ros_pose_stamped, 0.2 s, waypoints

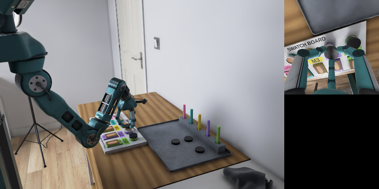R 469 163 69, 1 -1 -100, -72 -69 0, 35, tips 0 -26 152, 21 12 151, -24 14 152. Base. Camera 170 -941 618, 31 89 -32, 94 -34 -6
pose: {position: {x: 0.4693, y: 0.1629, z: 0.0686}, orientation: {x: 0.919, y: -0.394, z: 0.004, w: 0.002}}
gripper: {position: 0.0355}
thumb: {thumb_x: 0.0000, thumb_y: -0.0257, thumb_z: 0.1522}
index: {index_x: 0.0214, index_y: 0.0123, index_z: 0.1514}
middle: {middle_x: -0.0240, middle_y: 0.0139, middle_z: 0.1520}
base: {forward: 0.0000, left: 0.0000, turn_left: 0.000}

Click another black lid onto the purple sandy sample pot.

pose: {position: {x: 0.4667, y: 0.1693, z: 0.0618}, orientation: {x: 0.920, y: -0.392, z: 0.003, w: 0.000}}
gripper: {position: 0.0206}
thumb: {thumb_x: 0.0000, thumb_y: -0.0089, thumb_z: 0.1452}
index: {index_x: 0.0052, index_y: 0.0033, index_z: 0.1432}
middle: {middle_x: -0.0030, middle_y: 0.0033, middle_z: 0.1420}
base: {forward: 0.0007, left: 0.0000, turn_left: 0.000}
